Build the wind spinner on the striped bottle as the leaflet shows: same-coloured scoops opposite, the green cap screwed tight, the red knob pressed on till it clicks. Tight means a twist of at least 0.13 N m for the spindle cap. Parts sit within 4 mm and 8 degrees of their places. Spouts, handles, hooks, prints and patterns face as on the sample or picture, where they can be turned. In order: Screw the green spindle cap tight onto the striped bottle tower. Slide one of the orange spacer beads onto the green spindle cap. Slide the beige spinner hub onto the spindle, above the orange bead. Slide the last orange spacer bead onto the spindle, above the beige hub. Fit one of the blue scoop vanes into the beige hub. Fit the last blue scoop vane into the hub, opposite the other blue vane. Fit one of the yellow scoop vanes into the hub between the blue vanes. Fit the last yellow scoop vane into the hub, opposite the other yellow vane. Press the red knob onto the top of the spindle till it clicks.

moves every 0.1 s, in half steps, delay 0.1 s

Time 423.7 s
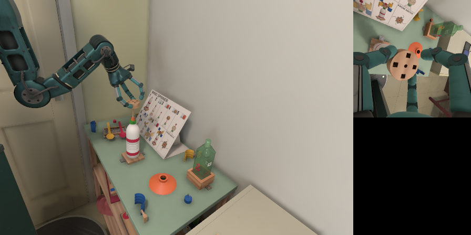C525 R463566425559581499540470413051t500462652i520511648m466520652e388552385

R500510500t500510497i502501501m514493496
R500510500t500508498i506504502m511495497
R500508500t500506499i507504503m509496498
R500506500m509496498
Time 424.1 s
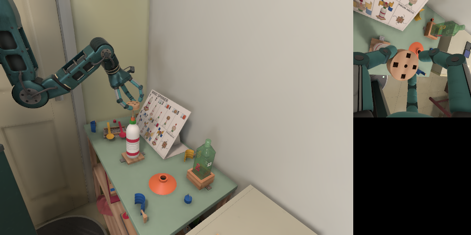C525 R463568425559581499540470413053t500461652i522513649m465520652e387552385

Rt500509498i499500500m513494497
Rt500511497i497498498m514493496
Rm514493496
Ri498499499m514493496
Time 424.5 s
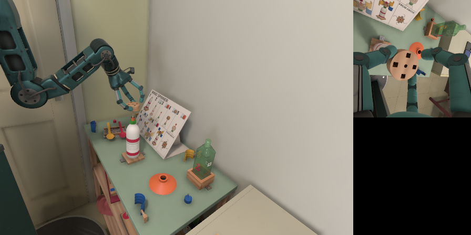C525 R463568425559581499540470413052t500461652i522512649m465520652e387552384

R500506500m514493497
R500520500
R500534500
R500542500
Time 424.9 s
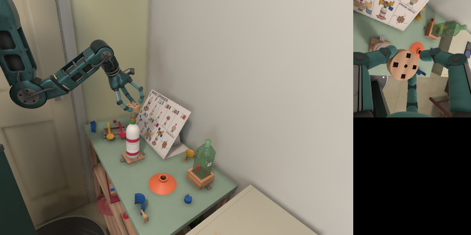C525 R463571425559581499540470413052t500462652i520512648m465520652e385552383

R500542500t500510498i501500501m514493497
R500534500t500509498m513494497
R500520500
Ri501501501m512494497
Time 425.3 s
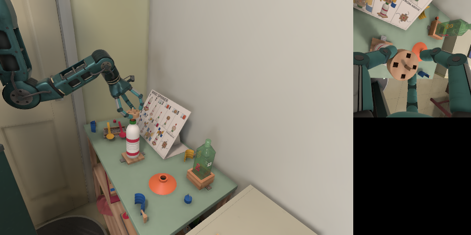C525 R463579425559581499540470413052t500462652i521512649m465520652e382552382

Rt500508498m512495497
Ri502501500m511495497
Rt500507498m511495497
Rt500504499m506498499
Rt500501500i499499500m500500501
Rt500499500i500500501m499501500
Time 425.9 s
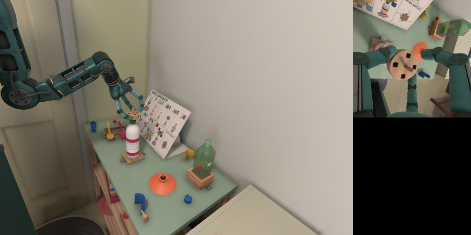C525 R463579425559581499540470413055t500461652i523513649m464521653e382552382

Rt500499500m499501500
R500492500t500498500i502501500m499501500
R500474500t500497500i503502500m498501500
R499450504503498502500t500492500i513507501m493504500
R496430509506498506500i515509502
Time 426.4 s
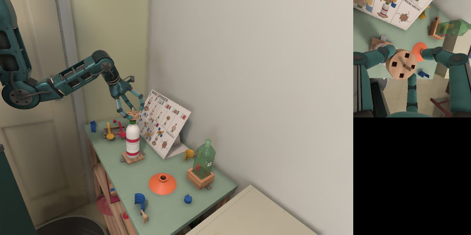C525 R463574425558581500540471413064t500456652i527516650m461523653e384552383

R490428522512496510500t500496500i513508502m497502500
R480442537520492518500m501500500
R470458552525490521500
R464466565526490522500i502501500
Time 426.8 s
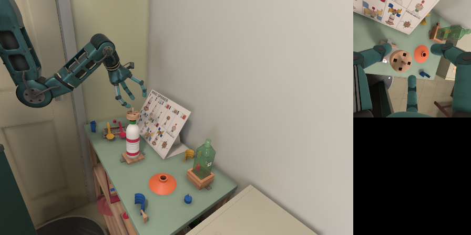C525 R460562431551585511546483413079t500452652i540523652m458524653e393551387

R458470575527492520500
R454474585526494519500
R452480591522496517500
R451482592519498515500
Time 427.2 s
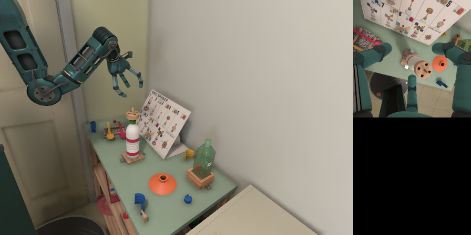C525 R451557448538588529551506414079t500452652i541524652m458524653e396550391

R451482592516500513500
R451482592514502512500
R451484592511502509500
R450484591509504508500
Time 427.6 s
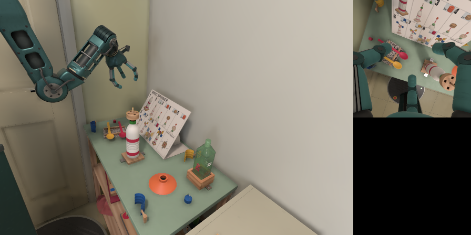C525 R440553467530588537549519415079t500452652i541524652m459524653e396549397

R447484592506506506500
R447486592503506502500
R449486589500508500500
R451488582498510499500
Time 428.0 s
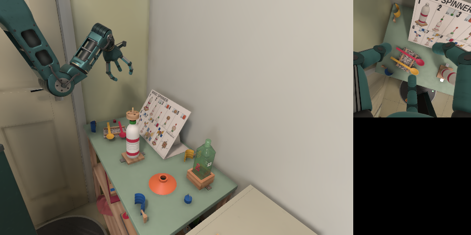C525 R430550486529588538545523414079t500452652i541524652m459524653e395546408

R458490571497510498500
R466492555498508496500
R478494533
R490496515
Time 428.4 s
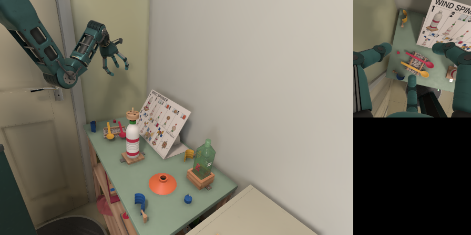C525 R421548500533588534539520410079t500452652i541524652m459524653e393543417

R499498502500500500500
hold
hold
B500500498
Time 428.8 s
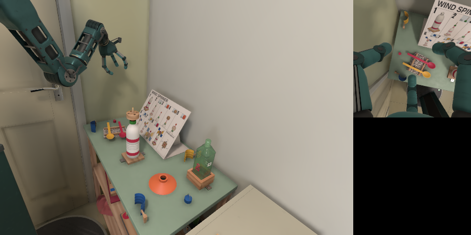C525 R421548501533588534539520410079t500452652i541524652m459524653e393543417

B500500491
B500500480
B500500469
R503500499 B500500459
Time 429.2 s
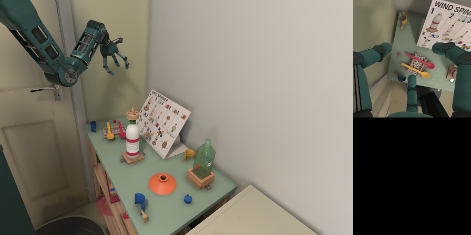C525 R426548499534588533536520409079t500452652i541524652m459524653e395543416

B500500450
R503500499 B500500441
B500500434
B500500428
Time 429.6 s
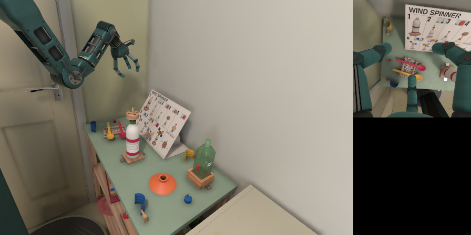C525 R446548490539588527522520405079t500452652i541524652m459524653e404543412

R501498498 B500500423
B500500419
R502500499500502500500 B500500417
B500500416
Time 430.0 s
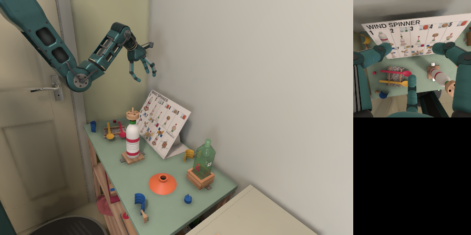C525 R473548471544588518500520402079t500452652i541524652m459524653e415543404

R500500500 B500500416
B500500418
B500500421
B500500426
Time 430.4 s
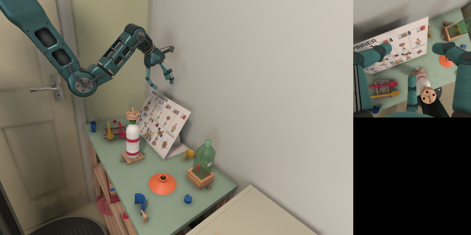C525 R496548444547588507476520405079t500452652i541524652m459524653e424543394

B500500432
B500500439
R498500502 B500500446
B500500456
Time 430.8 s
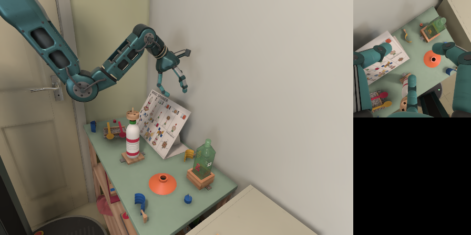C525 R510548419547588498458520411079t500452652i541524652m459524653e429543384

B500500466
R499500503 B500500476
R499500503500498500500 B500500486
R499500503
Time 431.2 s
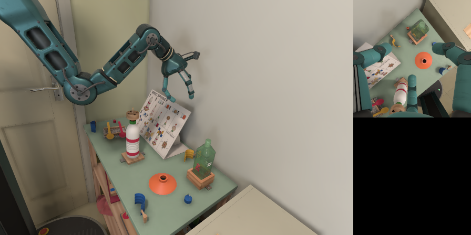C525 R515548407547588494450520416079t500452652i541524652m459524653e431543380

hold
hold
R500500500 B500500500 E505500
E526499
